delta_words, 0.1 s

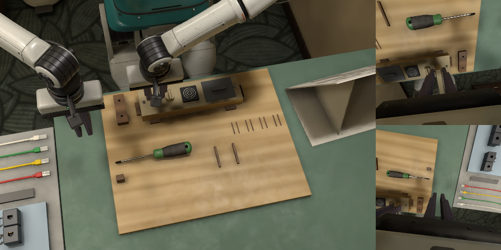R -220 944 460, 1 100 -1, -98 0 -21, 13. L -60 1020 605, -4 98 20, -98 0 -21, 25. Base. Camera 1904, 2 89 45, 100 -3 0

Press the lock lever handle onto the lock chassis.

R right 0 tipaway 0 L up 2 tipaway 0 open 9
